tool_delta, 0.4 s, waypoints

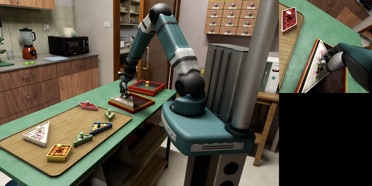R -74 443 1149, 16 95 -26, -49 30 82, 3, tips 16 38 124, 22 62 126, 4 49 124. Base. Camera 519, 1 34 94, 100 -4 0

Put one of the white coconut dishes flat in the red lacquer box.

R499503517500500500497t502512496i499488496m500499499 B500500500
